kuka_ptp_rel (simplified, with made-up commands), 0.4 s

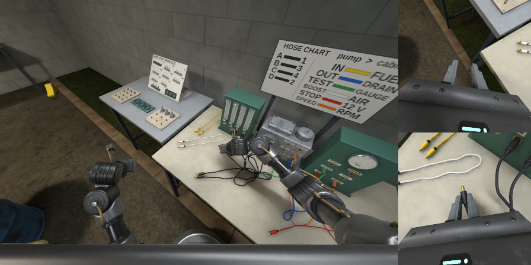R joints 32 23 -41 95 -51 -62 81, 596 -150 64, 56 15 -81, 26 -97 0, 13. L joints -1 -10 26 134 -31 -90 11, 451 343 140, 62 18 -77, 18 -98 -8, 31. Torso joints 874. Base. Head 0 48. Camera 129 0 718, 67 0 -74, 0 -100 0

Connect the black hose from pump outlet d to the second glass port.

R: PTP_REL {A1 3.48, A2 -4.71, A3 -2.16, A4 -7.61, A5 9.58, A6 -9.32, A7 4.25}
R: GRIP(0.4)
L: PTP_REL {A1 -0.12, A2 0.12, A3 -0.05, A4 -0.10, A5 -0.19, A6 0.19, A7 0.32}
SET_torso({t1 0.9})
